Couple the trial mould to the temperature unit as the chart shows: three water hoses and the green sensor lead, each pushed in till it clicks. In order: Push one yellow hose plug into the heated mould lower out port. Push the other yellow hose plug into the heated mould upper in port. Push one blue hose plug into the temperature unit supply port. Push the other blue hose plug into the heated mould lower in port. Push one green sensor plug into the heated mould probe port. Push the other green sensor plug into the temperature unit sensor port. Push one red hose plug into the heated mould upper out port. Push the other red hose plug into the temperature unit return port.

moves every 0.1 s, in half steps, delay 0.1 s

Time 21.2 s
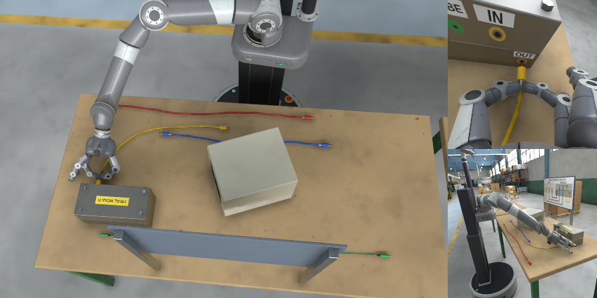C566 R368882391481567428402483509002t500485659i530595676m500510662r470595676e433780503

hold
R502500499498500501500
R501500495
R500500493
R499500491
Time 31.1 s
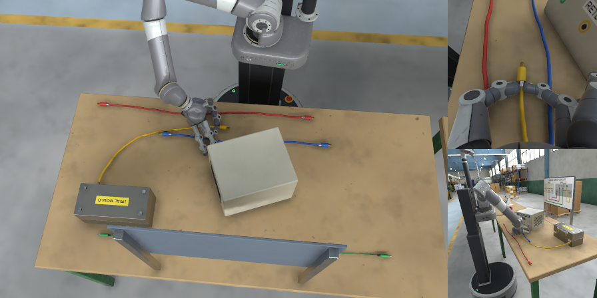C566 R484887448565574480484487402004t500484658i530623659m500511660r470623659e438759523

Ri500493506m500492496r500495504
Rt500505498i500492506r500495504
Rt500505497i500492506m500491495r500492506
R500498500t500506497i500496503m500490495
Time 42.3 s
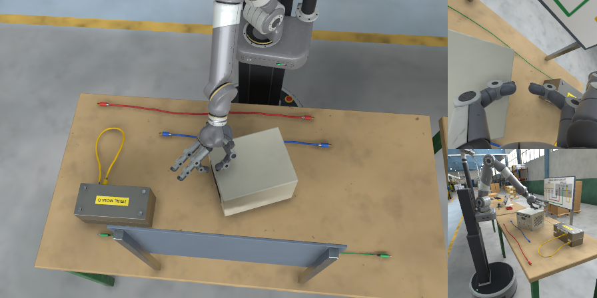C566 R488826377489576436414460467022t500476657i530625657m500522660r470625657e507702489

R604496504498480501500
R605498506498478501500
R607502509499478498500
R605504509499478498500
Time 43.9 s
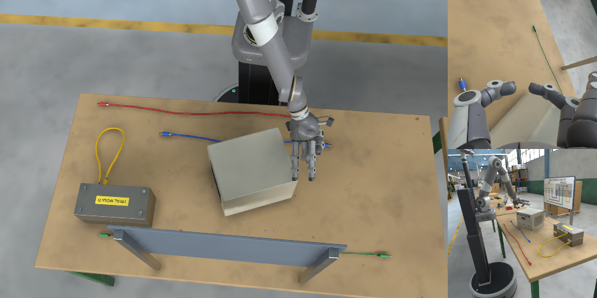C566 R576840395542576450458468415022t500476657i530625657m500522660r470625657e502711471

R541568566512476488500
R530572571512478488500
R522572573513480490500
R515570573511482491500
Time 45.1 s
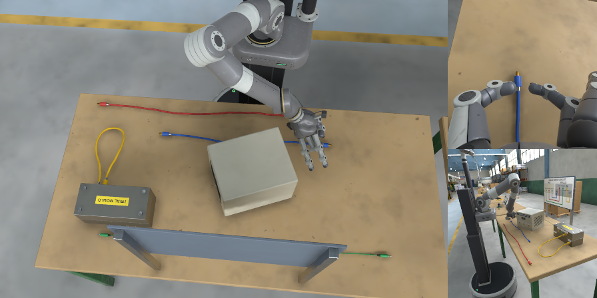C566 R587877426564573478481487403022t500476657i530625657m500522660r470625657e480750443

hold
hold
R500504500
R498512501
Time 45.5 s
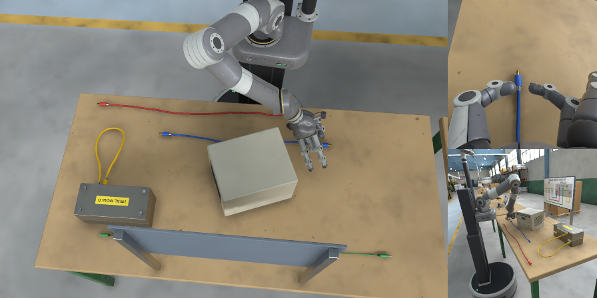C566 R587877426564573478481487403022t500476657i530625657m500522660r470625657e480750443

R497520502500502500500
R495528503500504500500
R495530503
R497528502500502500500
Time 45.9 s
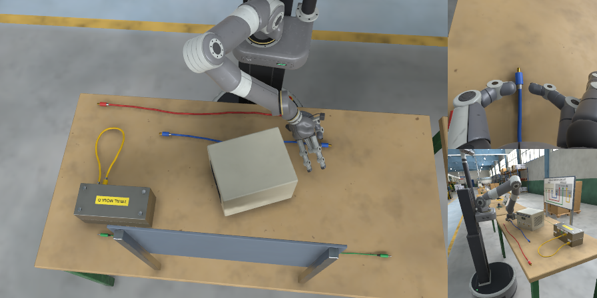C566 R586882426564573477479487403022t500476657i530625657m500522660r470625657e479756440

R497522502
R498516501500502500500
R500510500
R500506500
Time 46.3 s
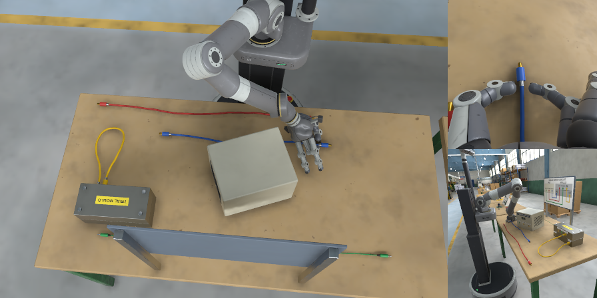C566 R586887426564573476478487403022t500476658i530625657m500522660r470625657e478760439

hold
hold
Rt500504500m500496500
Rm500495500
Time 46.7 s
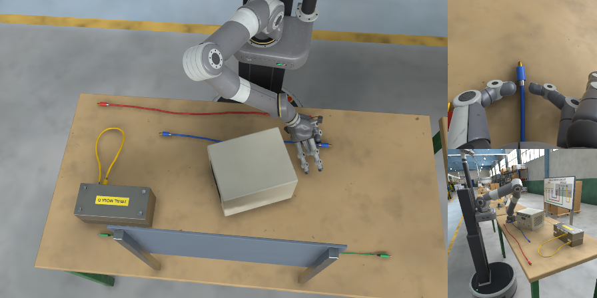C566 R586887426563573476478487403021t500477657i530625657m500521660r470625657e479761439

Rt500504500m500495500
Rt500503500m500495500
Rt500503500m500495500
Rt500503500m500495500
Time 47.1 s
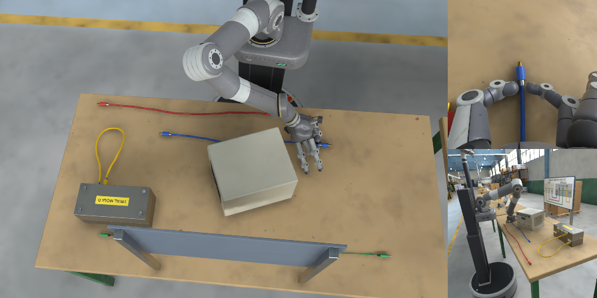C566 R586887426563573476478487403010t500481658i530625657m500515660r470625657e479761439

Rt500504500m500495500
Rt500504500m500495500
Rt500504500m500495500
Rt500500499m500499499
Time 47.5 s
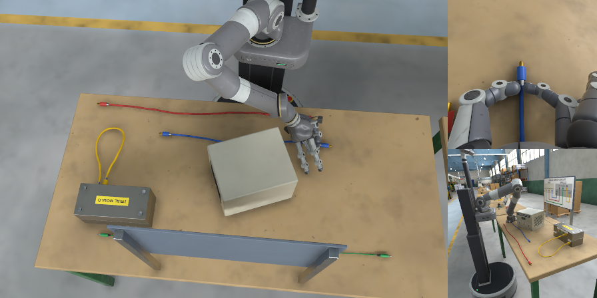C566 R586887426563573476478487403004t500484658i530625657m500511661r470625657e479761439

R500502500t500506496i500497503m500490494r500496503
Rt500512493i500493506m500482488r500493506
Rt500511494i500493506m500482489r500493506
Rt500512493i500492506r500492506
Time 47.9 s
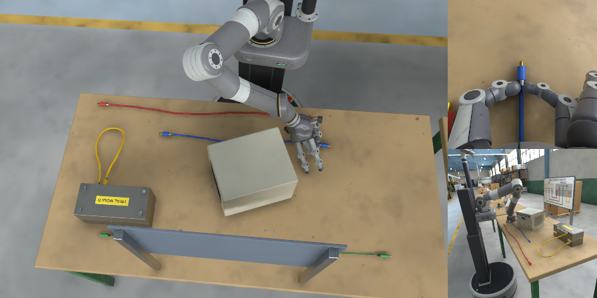C566 R586887426564573476478487403003t500484658i530619662m500511660r470620661e478761439

Ri500492506m500481488r500492506
Rt500513492i500492506m500480487r500492506
Ri500492505m500479487r500492506
R501500502i500493504m500478486
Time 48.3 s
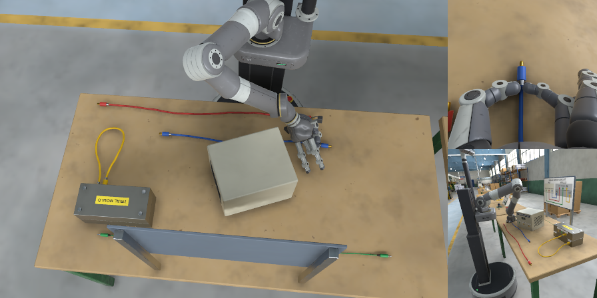C566 R586887426563573475478486403003t500484658i530610669m500510661r470617664e479760439

R501492502t500514491i500494503m500478485r500492506e507486496
R501476502t500515491i500493504m500477485r500492505e507470496
R501460502i500493504m500476484r500492505e500460500
R500450500t500516490i500493503m500476483r500492505e498450504
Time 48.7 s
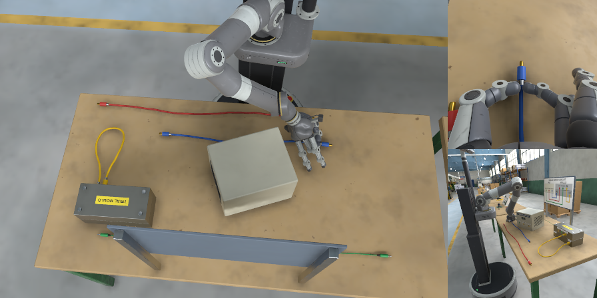C566 R586882427563573476478487403003t500485659i530601674m500510661r470608670e480754438

R500446500i500495502m500475483r500492505e500446504
R500450500e499450503
R500460500i500498501e499460498
R500474500e499474494
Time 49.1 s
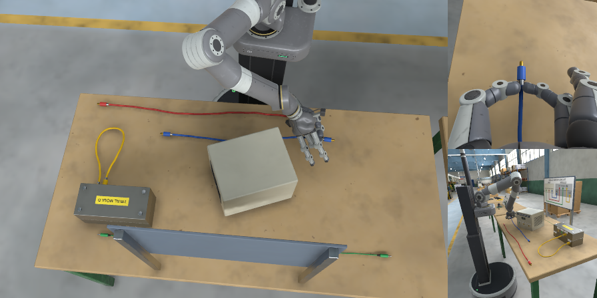C566 R586871427563573476478487403003t500485659i530596675m500510661r470600674e480743439

R500488500e500490496
Re502498499
Re503500501
Re498500501
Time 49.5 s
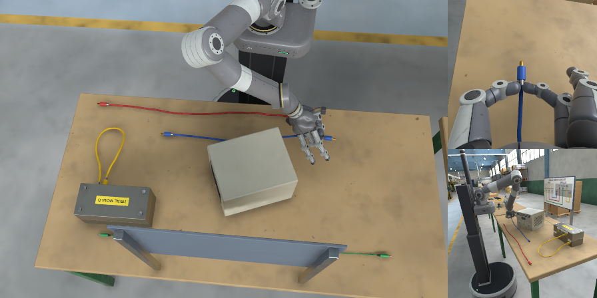C566 R586870427563573476478487403003t500485659i530595676m500510661r470600675e480742438

hold
hold
R498492497503500501500
R494480494504498500500
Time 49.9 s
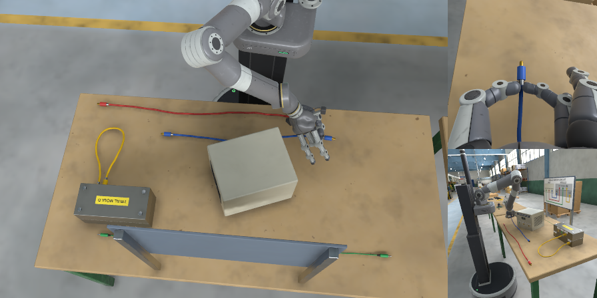C566 R586869426563574476478488403003t500485659i530595676m500510661r470600675e480741438

R488464488507498500500
R482450485511496498500
R477432484513496499500
R468420484515496498500
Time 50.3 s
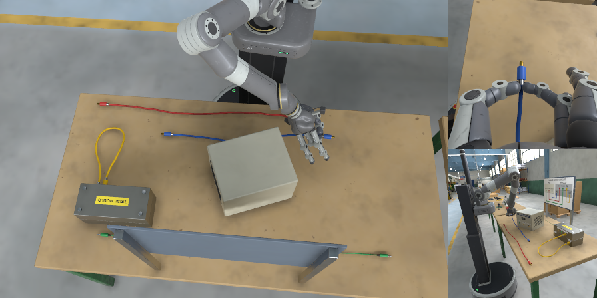C566 R582858423564575483480495402003t500485659i530595676m500510661r470600675e476730447

R463412489517494497500
R458412492517496497500
R452414498516498495500
R448418502515500494500
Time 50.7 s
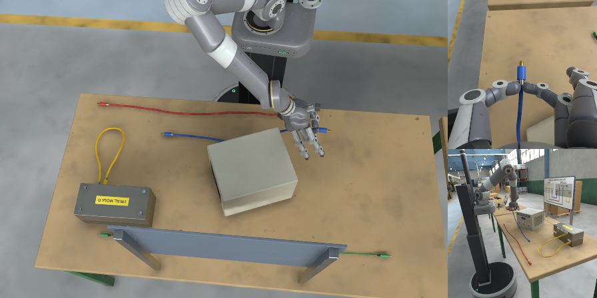C566 R573839422565575494482507402003t500485659i530595676m500510661r470600675e468718465

R442424508515502494500
R436430514513502495500
R428442519511506496500
R421452523511508496500
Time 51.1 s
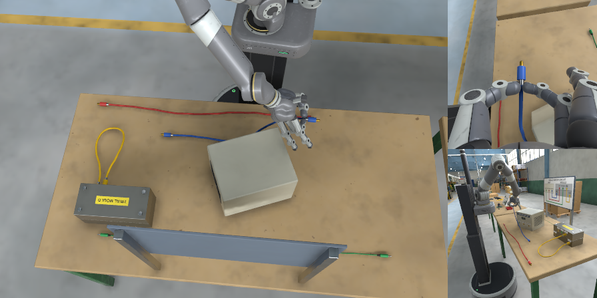C566 R559824425567574498479516403003t500485659i530595676m500510661r470600675e462712486

R414466527511510496500
R409478527511512498500
R407488527509516499500
R407496524506518499500
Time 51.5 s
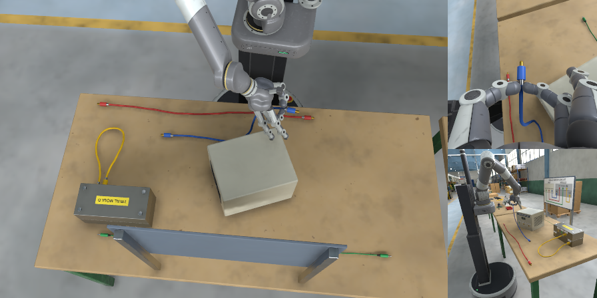C566 R539818431568573496470523407003t500485659i530595676m500510661r470600675e459708506

R404504521506522499500
R403510517504524500500
R403518512503526501500
R406526509501530502500
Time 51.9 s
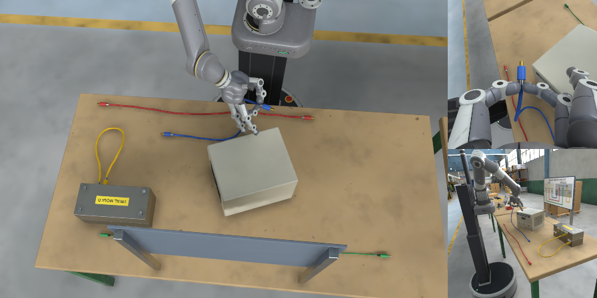C566 R518820435567573485454525415003t500485659i530595676m500510661r470600675e459708521

R408534505500532504500
R413540502500532504500
R421548500499534505500e490520534
R428556496496536509500
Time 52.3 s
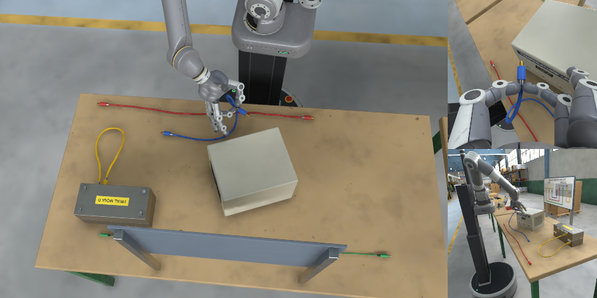C566 R499829435559574469433524429003t500485659i530595676m500510661r470600675e457712530

R438564492497536511500
R446572487495536512500
R459578485495536512500
R467582487495536512500
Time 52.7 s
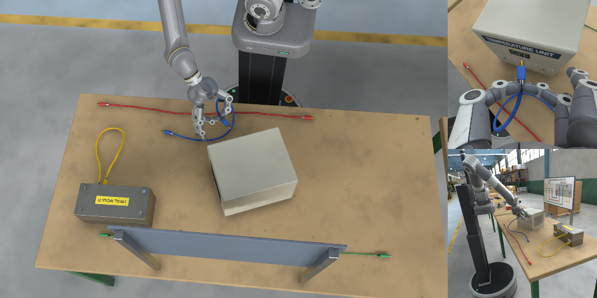C566 R486845432543577453416517449003t500485659i530595676m500510661r470600675e452719531

R478584490494534510500
R484586493493532508500
R492580493494528506500
R498570492496524505500
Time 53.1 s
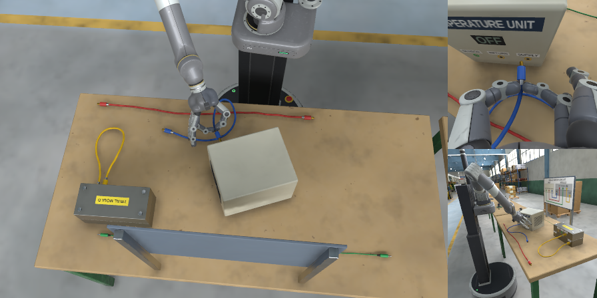C566 R482863430527576441405511470003t500485659i530595676m500510661r470600675e442735530

R502556487498516504500
R506542483497510502500
R509528479498506501500
R507518477
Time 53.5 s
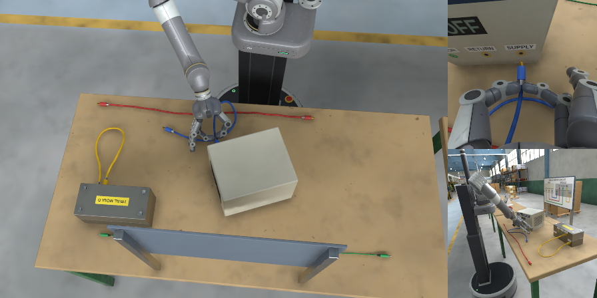C566 R482873427521575437403509478003t500485659i530595676m500510661r470600675e437747527

R505512481
R505506488
R501502495
hold
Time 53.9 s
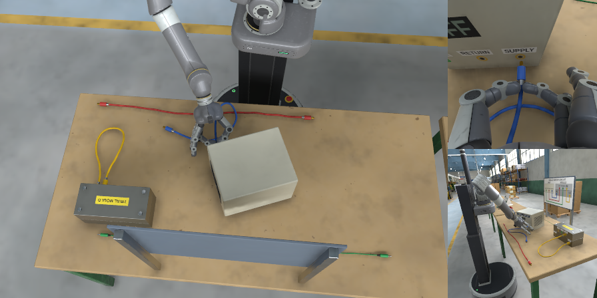C566 R483875424521575438403509478003t500485659i530595676m500510661r470600675e436749523

hold
hold
hold
hold
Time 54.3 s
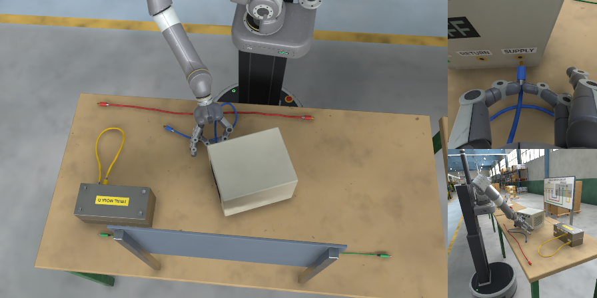C566 R483875424521575438403509478003t500485659i530595676m500510661r470600675e436749523

hold
hold
hold
hold
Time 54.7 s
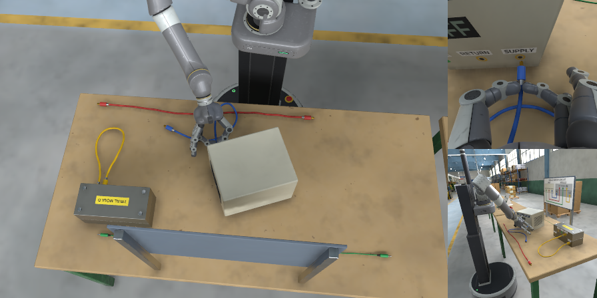C566 R483875424521575438403509478003t500485659i530595676m500510661r470600675e436749523

hold
hold
hold
hold
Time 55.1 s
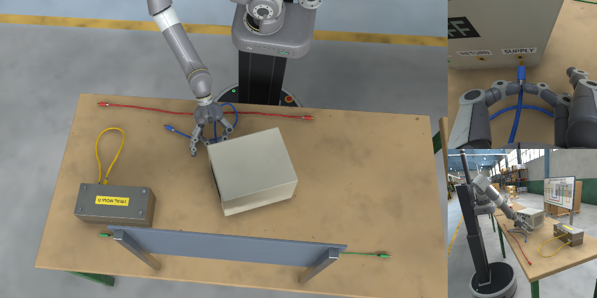C566 R483875424521575438403509478003t500485659i530595676m500510661r470600675e436749523

hold
hold
hold
hold
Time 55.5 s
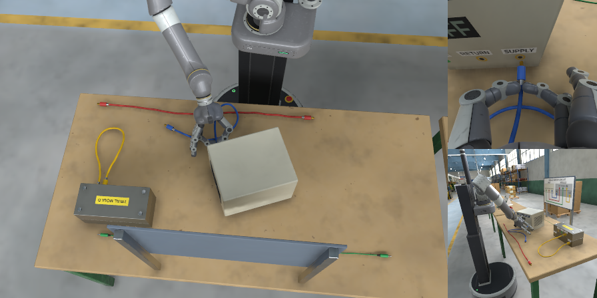C566 R483875424521575438403509478003t500485659i530595676m500510661r470600675e436749523

hold
hold
hold
hold
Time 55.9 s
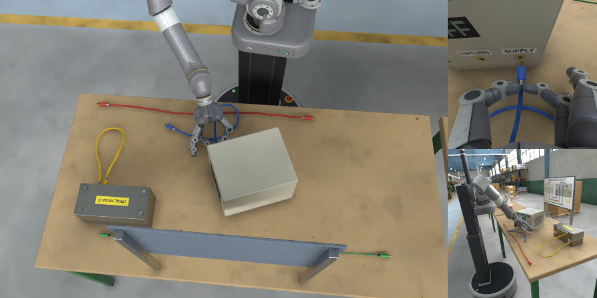C566 R483875424521575438403509478003t500485659i530595676m500510661r470600675e436749523

hold
hold
hold
hold
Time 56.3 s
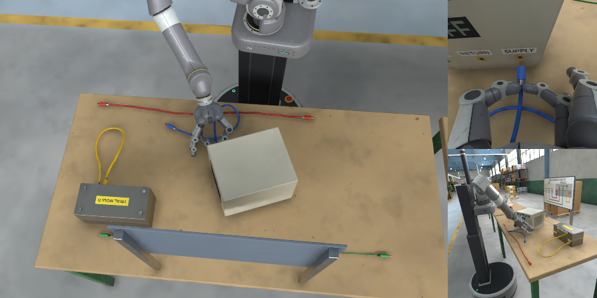C566 R483875424521575438403509478003t500485659i530595676m500510661r470600675e436749523

hold
hold
hold
hold
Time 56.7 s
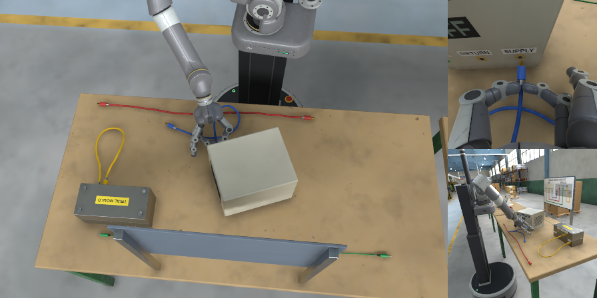C566 R483875424521575438403509478002t500485659i530595676m500510661r470600675e436749523

hold
R502498499498500501500
R503496498
R504496495
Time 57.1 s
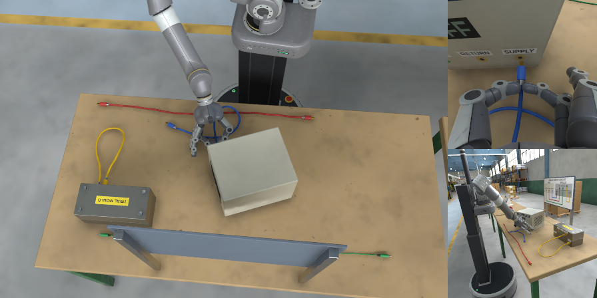C566 R483875423521575437403508478002t500485659i530595676m500510661r470600675e436749523

R505496493499500498500
R504498491
R504500491
R504500491
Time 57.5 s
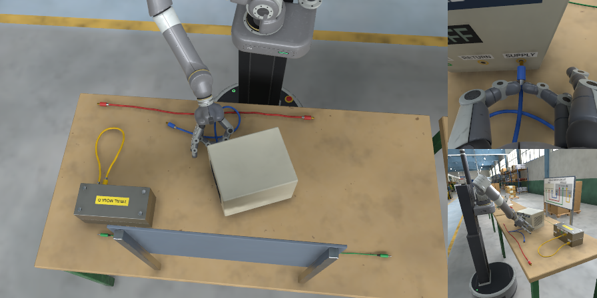C566 R484874422521575437403509478002t500485659i530595676m500510661r470600675e435749522

R504498491
R503498489
R504500486
R505500485
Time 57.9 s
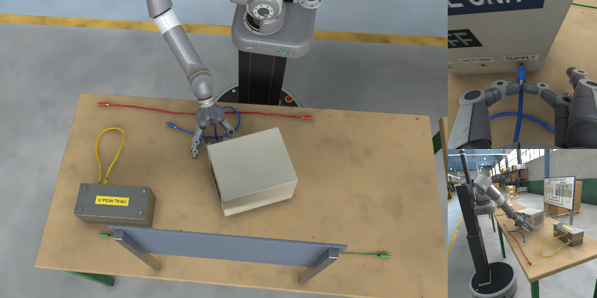C566 R485874420521575437403509478003t500485659i530595676m500510661r470600675e435749520

R505500485
R507498484498500501500
R507498480
R508498479
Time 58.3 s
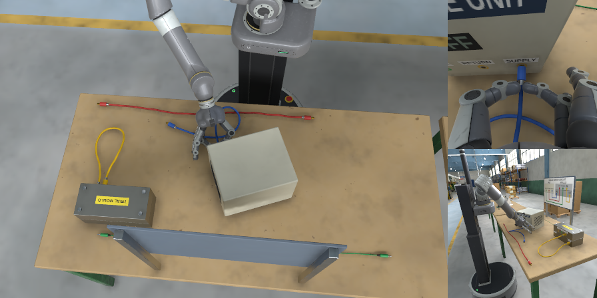C566 R485874419521574437403509479003t500485659i530595676m500510661r470600675e435749519

R508500479
hold
R506500483
R505502485
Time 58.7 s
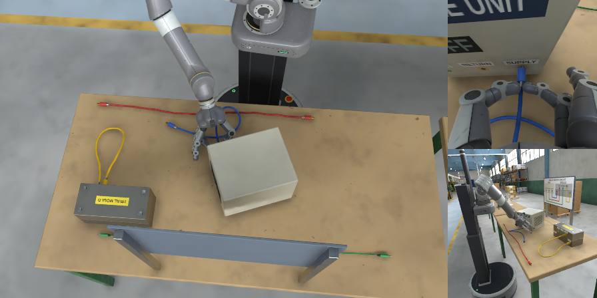C566 R485874419521575437403509479003t500485659i530595676m500510661r470600675e435749518

R503502489
R500502493
R500502496
R499504498
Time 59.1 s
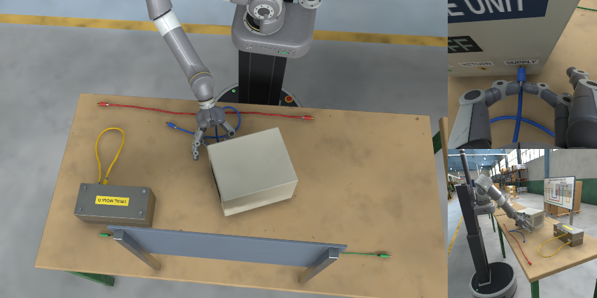C566 R485874419521574437403509478003t500485659i530595676m500510661r470600675e435749519

R499504498
R500502500
hold
hold
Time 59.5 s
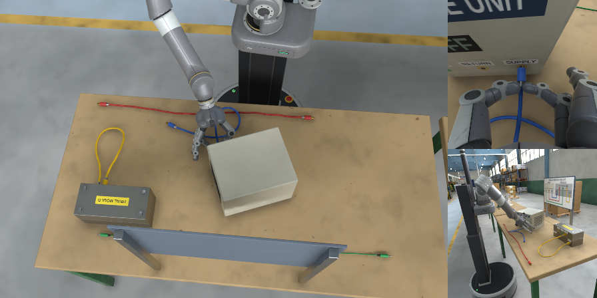C566 R485874419521574436403509478003t500485659i530595676m500510661r470600675e435750519

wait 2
R499502498
R501502497
R501502495
R504500491
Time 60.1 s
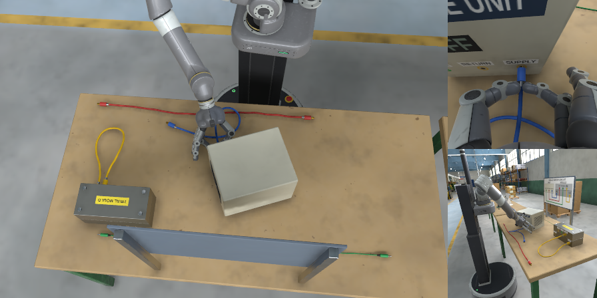C566 R485874419521574436403509478003t500485659i530595676m500510661r470600675e435750519

R506500487
R506500483
R507500480
R507500477
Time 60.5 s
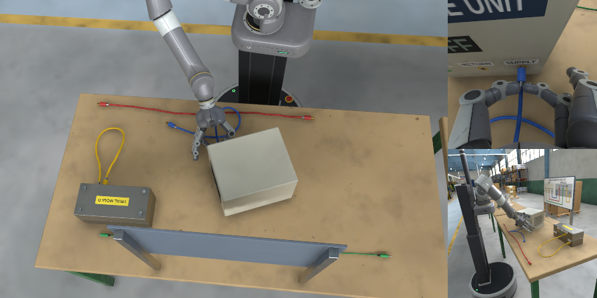C566 R485874419521574437403509479003t500485658i530595676m500510661r470600675e435749518

hold
R507502484
R506502487
R504502491
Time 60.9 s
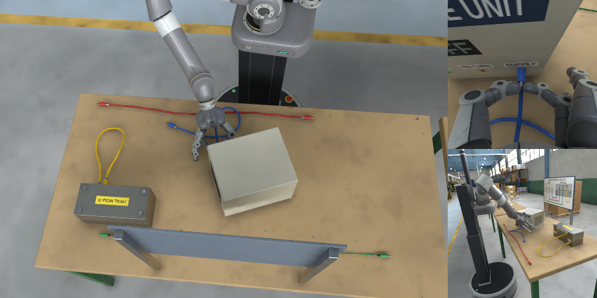C566 R485874418521574436403509479003t500485658i530595676m500511661r470600675e435749517

R503502494
R501504497
R500504500
R501504502
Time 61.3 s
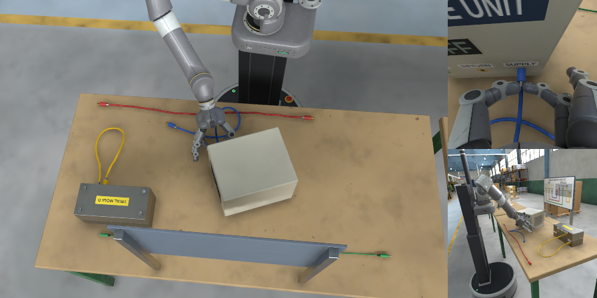C566 R485874418521574436403509478003t500485658i530595676m500510661r470600675e435750518

R499502503
hold
hold
hold
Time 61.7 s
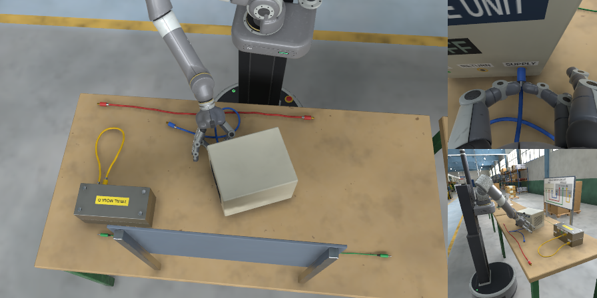C566 R485874418521574436403509478003t500485659i530595676m500510662r470600675e435750518

R500500500
hold
hold
hold
R500500500
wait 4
Rt500509495m500486492
Rt500501500m500499500
Rt500498500m500501500
Rt500497500m500503500
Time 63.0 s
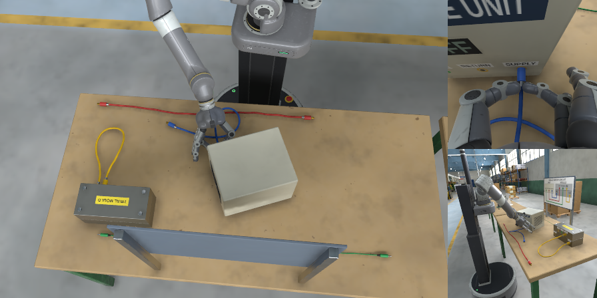C566 R485874418521574436403509478003t500484659i530595676m500510662r470600675e435749518

Rt500495500m500505500
Rt500492499i500508496m500509499r500507496
Ri500519490m500510499r500514491
Ri500520488m500507499r500518487
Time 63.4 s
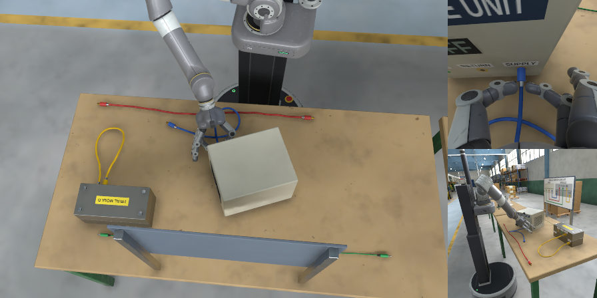C566 R485874418521574436403509478018t500478658i530604672m500519661r470606671e435750518

Ri500516489m500503499
Ri500512491r500511491
R501498502i500508493r500507494
R499498505i500505496r500505496
